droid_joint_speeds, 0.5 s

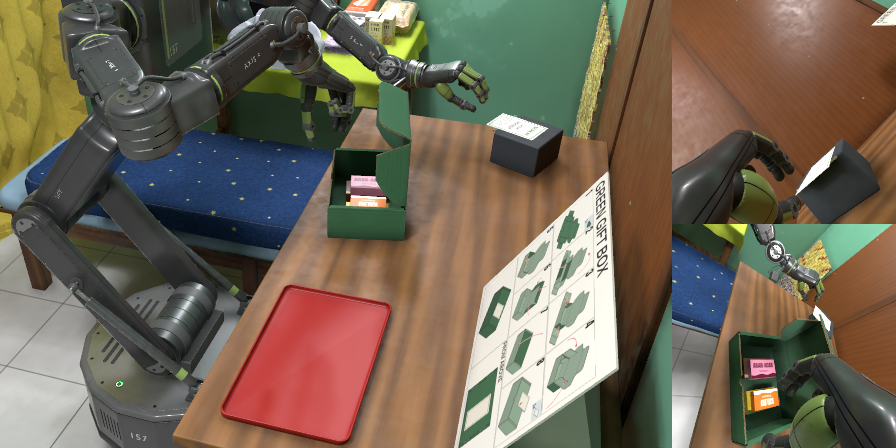R joints 85 50 -75 121 80 -72 7, 428 -117 1000, 9 -17 -98, 48 87 -11, 52, tips 15 13 124, 23 80 125, 6 81 126, -10 40 66, -21 39 60. L joints 50 54 -75 79 -80 -27 144, 665 304 900, 82 -10 -56, -53 24 -81, 24, tips 15 -27 124, 24 -67 125, 6 -67 125, -10 -41 66, -21 -39 60. Torso joints 408. Base. Camera 762 -1261 1615, -21 79 -57, 96 27 2

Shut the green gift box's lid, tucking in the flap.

[0.34, -0.36, -0.02, -0.39, 0.16, -0.47, 0.65, 0.45, 0.000, 0.000, 0.000, 0.000, 0.000, 0.000, 0.000, 0.000, 0.000, 0.000, 0.000, 0.000, 0.000, 0.000, 0.000, 0.00, 0.00, 0.00, 0.00, 0.00, 0.00, 0.00, 0.75, 0.000, 0.000, 0.000, 0.000, 0.000, 0.000, 0.000, 0.000, 0.000, 0.000, 0.000, 0.000, 0.000, 0.000, 0.000, -0.002, 0.000, 0.000, 0.000]
